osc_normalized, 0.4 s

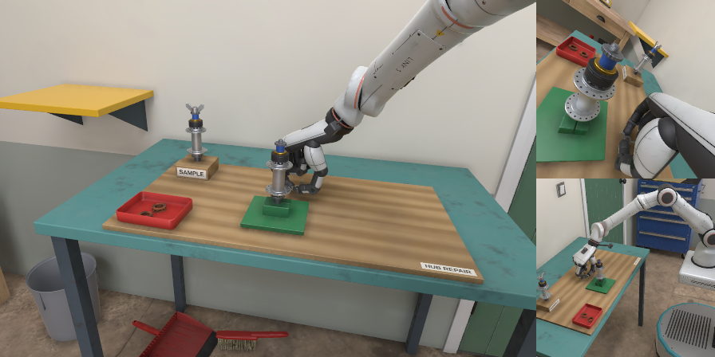R 692 367 25, 1 0 -100, 42 91 1, 2, tips 24 48 155, 26 81 157, 9 62 93, -14 58 83, -30 58 75. Base. Camera -74 291 401, 90 17 -41, 20 -98 4

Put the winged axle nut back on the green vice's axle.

[-0.032, 0.006, 0.507, 0.002, -0.005, -0.027, 1.00, 0.003, 0.007, -0.004, 0.000, 0.000, 0.000, 0.000, 0.011, -0.015, 0.002, 0.012, -0.009, -0.007, 0.011, -0.017, 0.000, 0.000, 0.000]
